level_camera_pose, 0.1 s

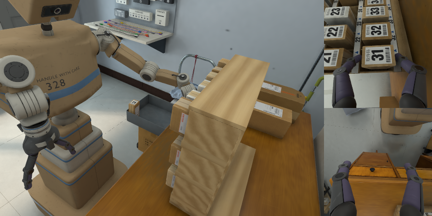R -291 509 371, 0 100 0, 50 0 87, 126, tips 0 -74 146, 0 74 147. L 244 503 650, 26 0 -97, 1 100 0, 79, tips 0 48 146, 0 -47 147. Base. Camera 915, 5 58 81, 100 -8 0
R427627343500600500550500587126t500500500i500500500 L561626412526500403501600500079t500500500i500500500 B500500500

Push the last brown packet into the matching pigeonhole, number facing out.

L556625416526500403501600500079
